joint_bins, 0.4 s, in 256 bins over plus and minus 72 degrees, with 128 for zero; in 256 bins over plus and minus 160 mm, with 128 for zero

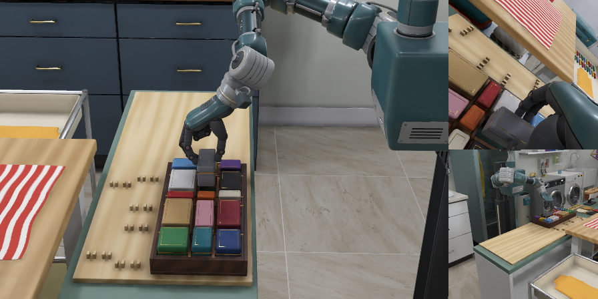R joints 108 28 -110 123 61 -76 101, 470 13 924, -4 0 -100, 100 0 -4, 32, tips 16 20 125, 24 67 126, 7 68 125, -10 42 56, -22 42 51. Torso joints 631. Base. Camera 411 1326 1647, 1 -88 -47, -100 -2 1

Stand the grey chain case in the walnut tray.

126 129 127 129 124 128 132 46 128 128 128 128 128 128 128 128 128 128 128 128 128 128 128 128 128 128 128
